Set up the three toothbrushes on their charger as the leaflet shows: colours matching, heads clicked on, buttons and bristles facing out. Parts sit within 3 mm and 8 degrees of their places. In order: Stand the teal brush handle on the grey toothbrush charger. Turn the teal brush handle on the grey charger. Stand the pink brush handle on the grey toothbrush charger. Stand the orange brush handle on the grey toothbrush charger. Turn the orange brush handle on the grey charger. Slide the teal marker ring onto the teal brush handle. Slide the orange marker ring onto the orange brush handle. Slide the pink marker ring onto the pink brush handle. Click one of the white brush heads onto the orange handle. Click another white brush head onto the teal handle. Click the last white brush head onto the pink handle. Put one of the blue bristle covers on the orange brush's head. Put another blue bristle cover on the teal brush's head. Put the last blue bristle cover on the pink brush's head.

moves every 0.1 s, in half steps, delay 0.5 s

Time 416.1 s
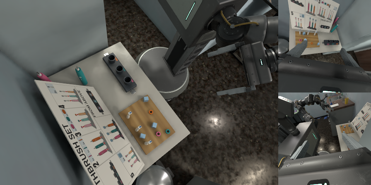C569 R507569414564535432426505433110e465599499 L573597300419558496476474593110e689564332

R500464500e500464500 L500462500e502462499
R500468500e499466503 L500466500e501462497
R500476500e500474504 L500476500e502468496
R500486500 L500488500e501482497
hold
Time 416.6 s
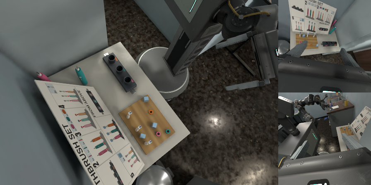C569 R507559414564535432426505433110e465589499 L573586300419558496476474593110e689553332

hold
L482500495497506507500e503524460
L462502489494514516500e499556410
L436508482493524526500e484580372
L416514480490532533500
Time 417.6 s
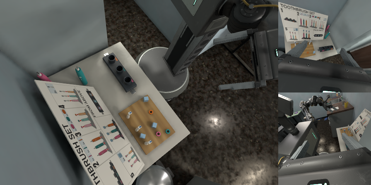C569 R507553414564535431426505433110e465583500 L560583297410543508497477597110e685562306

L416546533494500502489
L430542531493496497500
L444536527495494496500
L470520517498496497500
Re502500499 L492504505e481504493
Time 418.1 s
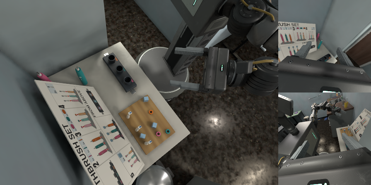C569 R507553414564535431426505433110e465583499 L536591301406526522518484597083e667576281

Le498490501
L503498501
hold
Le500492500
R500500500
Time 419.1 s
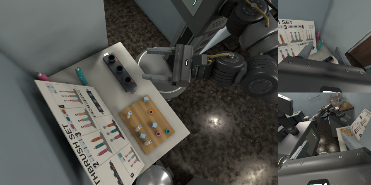C569 R507553414564535432426505433110e465583499 L521600307406528518515487598073e641593266

hold
hold
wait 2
Le498500501
Re500502500 Le507478503
hold
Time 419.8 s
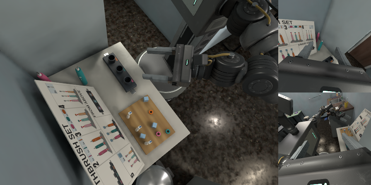C569 R507553414564535432426505433110e465583500 L521600307406528518515487598073e641593266

hold
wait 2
Le501498502
Re500502500 Le504488502
hold
L498498501500500500496
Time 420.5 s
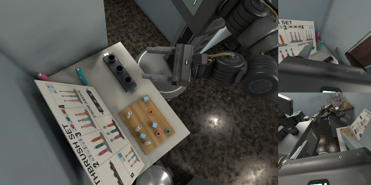C569 R507553414564535432426505433110e465583500 L521600307406528519516487598073e642590266

L490506507499498498500e488470500
L480516510497496495493e477438498
L478514507497496495500e472434501
L481514507498496497497e472450501
L484514508500496496500
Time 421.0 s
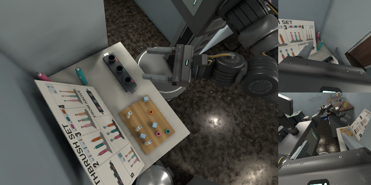C569 R507553414564535432426505433110e465583499 L521600307406528519515487598073e642589266

L485512507500496496500
L485512507498496497500
L484512508498498497495
L487512509500498496500
L487512509498496494496
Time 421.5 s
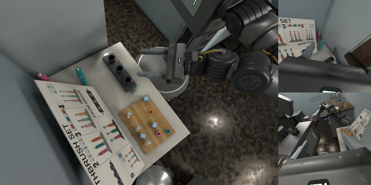C569 R507553414564535432426505433110e465583499 L516603309406532515512489599063e635574266

L482514509498494494500
L473520513497492492490
L460532519496486486500e394432521
L447544525495482482493e357420537
L437550528496480476500e338422559
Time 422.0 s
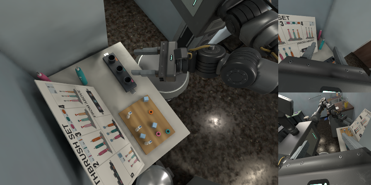C569 R507553414564535432426505433110e465583499 L512607311407536512508489599054e626565267

L435554528497478473500e330434579
L432556527498474471500e333454591
L429558527500472467500e341482593
L427560523503472465500e362512585
L429560519504472466500e383522578
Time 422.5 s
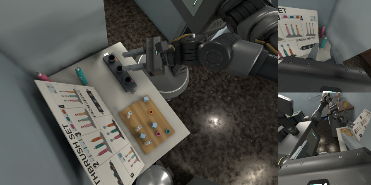C569 R507553414564535432426505433110e465583499 L502616316412548499495492600037e594547275

L442550514504476473500
L453538512503482479500
L462532508503488486500
L467528505503492491500
L473528498
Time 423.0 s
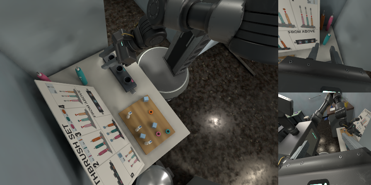C569 R507553414564535432426505433110e465583499 L482632323433571481470497595037e554545298

L478526495
L488516496
hold
hold
hold
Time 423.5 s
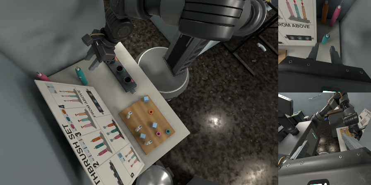C569 R507553414564535432426505433110e465583499 L470642326448582476457500590037e542551307

hold
hold
L491508501500488500500
L484518501499476498500
L483526499499474498500
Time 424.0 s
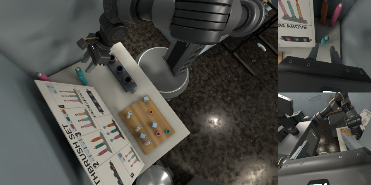C569 R507553414564535432426505433110e465583499 L467645325448582476457500590037e540553307

L482530495498476501500
L484530489498484501500e477542508
L487528487
L489528486
L486528490
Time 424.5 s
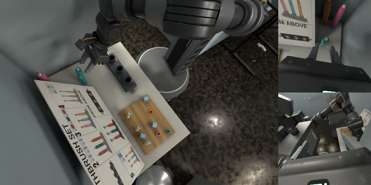C569 R507553414564535432426505433110e465583499 L465648325452582469445500584037e535556313

L486526493
L487522491
L494514494
hold
hold
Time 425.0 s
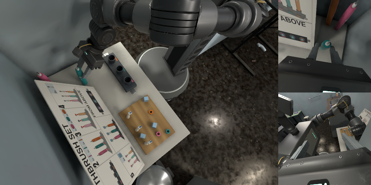C569 R507553414564535432426505433110e465583499 L461657322454582465439500580037e531566314

L501498502500500500463
hold
hold
hold
L502500499
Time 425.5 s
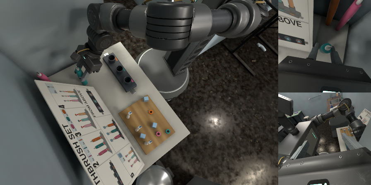C569 R507553414564535432426505433110e465583499 L459660321454582465440500580037e530568314

hold
L500498500
L500490500
L500476500
L500462500
L500452500
